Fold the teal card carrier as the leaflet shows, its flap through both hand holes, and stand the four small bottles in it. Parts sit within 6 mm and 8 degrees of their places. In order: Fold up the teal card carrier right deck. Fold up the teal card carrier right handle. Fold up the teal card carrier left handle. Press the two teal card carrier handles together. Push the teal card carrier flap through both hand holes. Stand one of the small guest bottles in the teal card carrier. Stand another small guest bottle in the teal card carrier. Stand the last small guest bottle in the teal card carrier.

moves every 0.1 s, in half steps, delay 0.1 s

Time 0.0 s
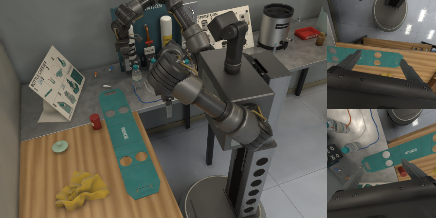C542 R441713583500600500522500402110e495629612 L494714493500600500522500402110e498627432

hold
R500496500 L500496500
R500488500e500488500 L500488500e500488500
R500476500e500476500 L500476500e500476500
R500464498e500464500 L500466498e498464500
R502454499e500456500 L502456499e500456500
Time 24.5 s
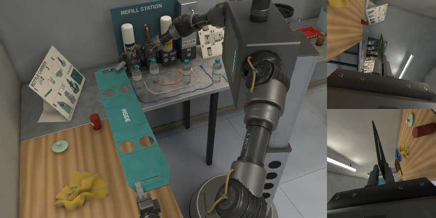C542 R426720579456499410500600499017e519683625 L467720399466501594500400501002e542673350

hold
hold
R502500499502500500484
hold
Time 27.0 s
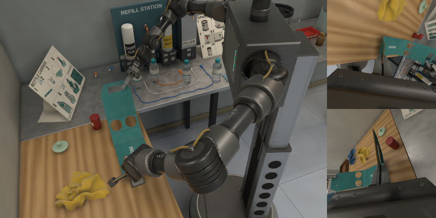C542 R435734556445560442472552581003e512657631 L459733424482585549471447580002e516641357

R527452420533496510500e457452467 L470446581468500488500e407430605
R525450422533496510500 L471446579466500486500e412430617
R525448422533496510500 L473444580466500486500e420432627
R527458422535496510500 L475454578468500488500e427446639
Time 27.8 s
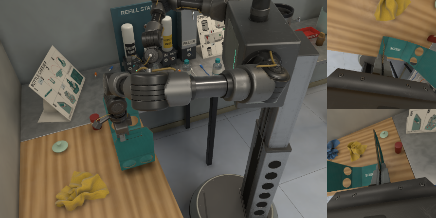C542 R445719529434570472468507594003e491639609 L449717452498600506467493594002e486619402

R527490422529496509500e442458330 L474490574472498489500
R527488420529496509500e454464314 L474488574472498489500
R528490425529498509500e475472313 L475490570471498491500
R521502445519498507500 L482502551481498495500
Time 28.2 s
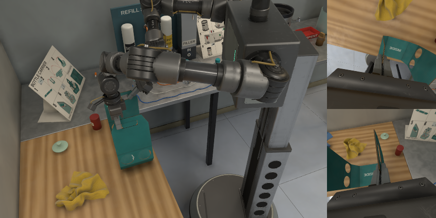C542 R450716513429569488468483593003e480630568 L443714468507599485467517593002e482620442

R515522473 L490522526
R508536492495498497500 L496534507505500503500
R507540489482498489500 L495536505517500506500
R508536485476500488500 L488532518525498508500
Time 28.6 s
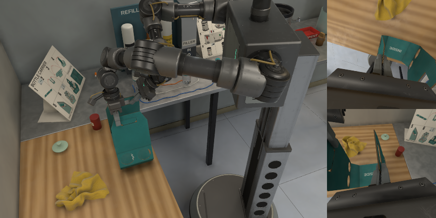C542 R451720510427568489467480592003e479633560 L442718472506598481468520593002e482623450

R510530478474500488500 L483528537527498508500
R514526475478498489500 L479524555522498510500
R514522477482498489500 L475522562517498506500
R514522475486498490500 L474522566513498505500
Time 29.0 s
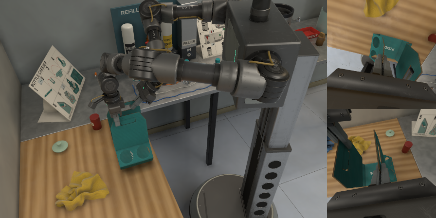C542 R452724507430569481467493594003e479639569 L440723479503600494467507594002e481627445

R514524475488500491500 L475522562511498505500
R517526465 L485508527509498504500
R521530456 L499490485
R523530446 L510474451
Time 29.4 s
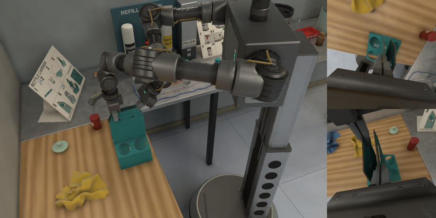C542 R454728502432569477467498594003e480643568 L437725488501600499467502594002e482632453

R526530443 L514472442501500502538
R520522458 L502478467
R513514480 L488486507500498500540
L480496540500498500540
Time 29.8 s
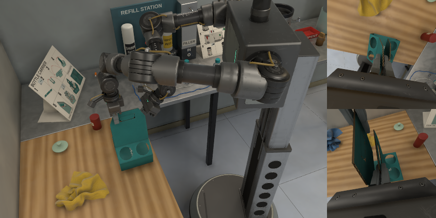C542 R457733493432570477467498594003e480649559 L438720481500600500466500594023e481626444

L482502551500500500531
L487524536
R502502499499500498500 L495552513500500500516
R501504494 L502580490
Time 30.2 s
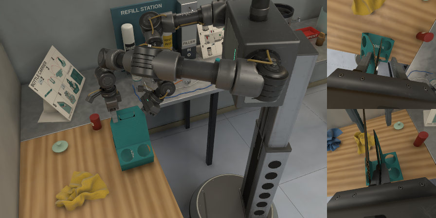C542 R457733494433570477467499594003e480649559 L435724489500600499466501594068e482632453

R498508500 L505592481502500500518
R497510505e500498508 L503584486
R496512509499500498511 L501564496
R498510508 L499544504
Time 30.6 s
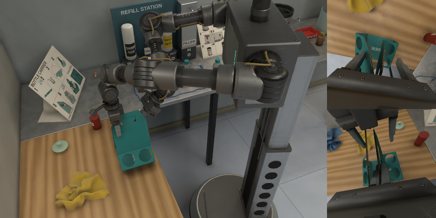C542 R457734494433570476466500594008e480649560 L436739486500600500466500594087e482642453

R499504504 L499534504
R513488505 L500524502e504530507
R528470511 L500516500500500502460
R542458514 L500510498500500502460
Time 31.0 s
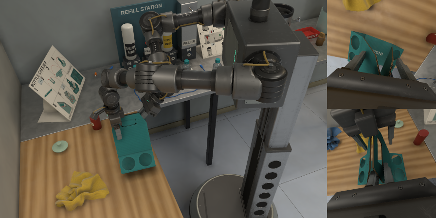C542 R458734496433571477467500594014e480650561 L436743487501600500466500594087e482646454

R546460513500500500522 L500506500500500502460
R539474509500500502500 L500502500
R526492504499500504500 L500502500500500500490
R515504499 L499502498500500500460
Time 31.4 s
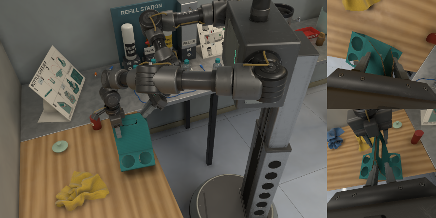C542 R466728498433570476466500594027e480646558 L436744487500600500467500594053e482647455

R506512499499500504500 L498504500500498500490
R502512500499500504500 L498502500500498500460
L500502498500500500490
L500502498500500500490
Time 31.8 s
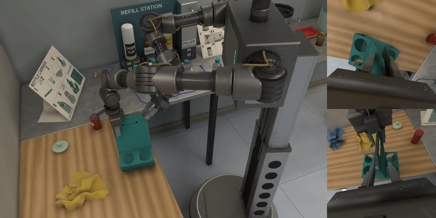C542 R467730498431568475466500594036e480649556 L436744487500600500466500594030e482648455

L500502498500500500477
hold
hold
hold
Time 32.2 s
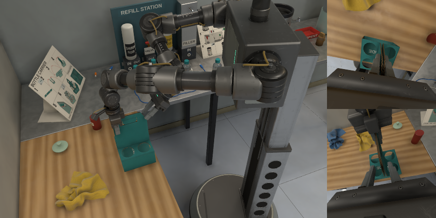C542 R467730498431568475466500594036e480649555 L436744486500600500466500594006e482648455

hold
R493520486499500506500 L503502488
R484542472496500509500e507532487 L508502477
R468558461495500513500e507526481 L509502471
R450556459494500515486 L506500475
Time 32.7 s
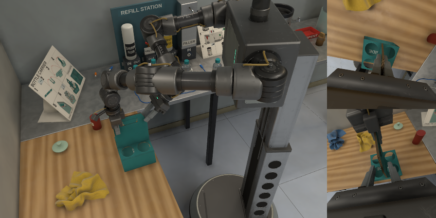C542 R466735495428565474466500594036e481653553 L437744485500600500466500594006e481646450

R444548466497500514500e504498468 L504500484
R450536478495500511500e502498474 L502500492
R469520491e501498488
R488508499497498503500e501496496
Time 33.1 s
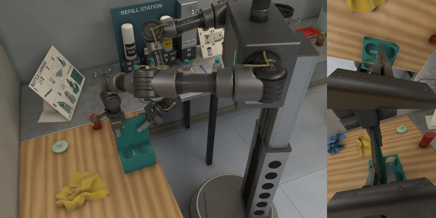C542 R457743489424559473467500594022e481653549 L437744482500600501466499594006e481646447

Re500496500
hold
hold
R499500498500500500478
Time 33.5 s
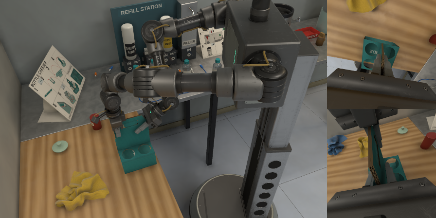C542 R455744489423557472466500594022e481653548 L437744482500600500466500594006e481646448

hold
R500500500
hold
hold
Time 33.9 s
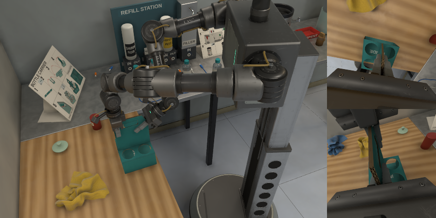C542 R455744489423557472466500594006e481653548 L437744482500600500466500594006e481646448

hold
hold
hold
R500500500500500500530
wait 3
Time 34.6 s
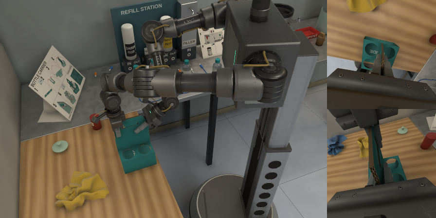C542 R455744489423557472466500594028e481653548 L437744482500600500466500594006e481646448

hold
hold
R519504507504500493500
R554510517507500481500
R584516528509500471500e504550550
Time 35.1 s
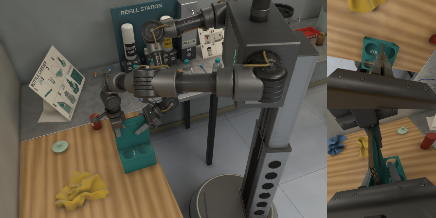C542 R456744489423558473466500594036e481654549 L437744482500600500466500594006e481646448

R592518535510500467500e511554538
R577530539507500471490e508540537
R549552543502500476500e509528549
R521576550496500483500e508524576 L500502498
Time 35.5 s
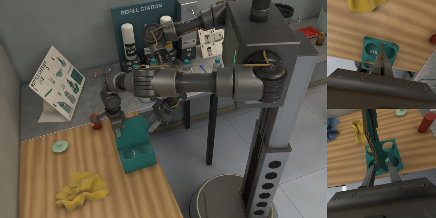C542 R472747495436573476466501594036e483663558 L437744482500600500466500594006e481646448

R501590554493500486500e516538594
R488596559488500489500e527550603
R484598560486500490500e539564602
R479590553487498493500e546568589
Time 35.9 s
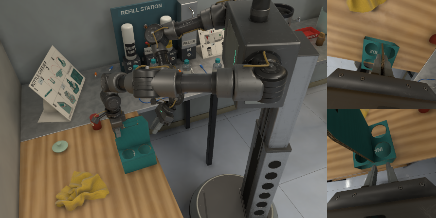C542 R474763505444579474467508594026e485670573 L437744482500600500466500594006e481646447

R473576535489498495500e548568565
R463556516493498496500e540558538
R453538497e526542510
R456522487
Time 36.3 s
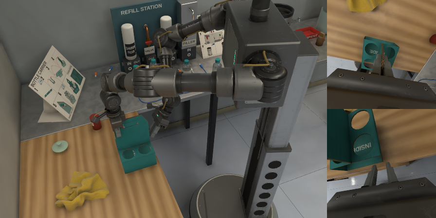C542 R468779512448579468467516593026e494684587 L437744482500600500466500594006e481646448

hold
R491502494500500500475
hold
hold
